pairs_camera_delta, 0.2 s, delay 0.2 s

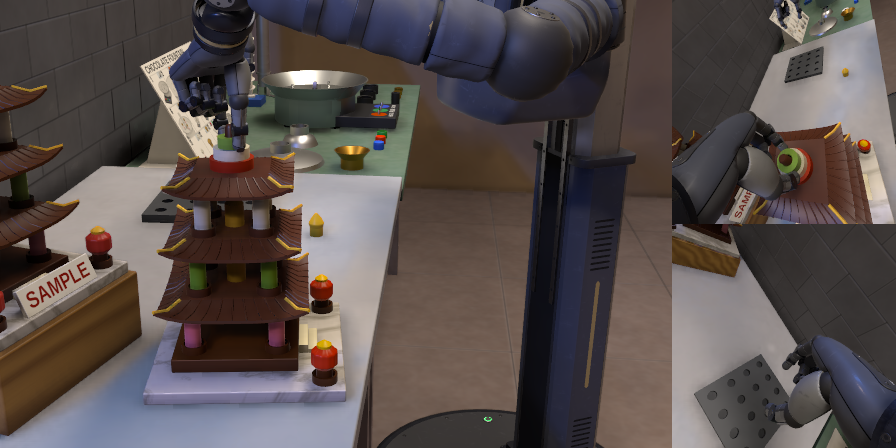R -198 -269 1588, 0 94 34, -92 13 -37, 35, tips 16 12 125, 15 81 126, 6 43 74, -10 40 66, -21 39 59. L -126 -106 1036, 9 92 38, 48 30 -83, 19, tips 15 -23 125, 15 -69 126, 7 -45 64, -10 -43 57, -22 -41 52. Base. Camera 540, 0 -94 -34

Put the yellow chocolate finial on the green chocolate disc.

R: position x=+0 y=+0 z=+0 grip=+1 thumb thumb_x=+0 thumb_y=+0 thumb_z=+0 index index_x=+0 index_y=+0 index_z=+0 middle middle_x=+0 middle_y=+0 middle_z=+0 ring ring_x=+0 ring_y=+0 ring_z=+0 little little_x=+0 little_y=+0 little_z=+0 | L: position x=+0 y=-33 z=+0 grip=+8 thumb thumb_x=+0 thumb_y=+5 thumb_z=+0 index index_x=+0 index_y=-7 index_z=+0 middle middle_x=+0 middle_y=+0 middle_z=+6 ring ring_x=+0 ring_y=+3 ring_z=+4 little little_x=+0 little_y=+1 little_z=+3
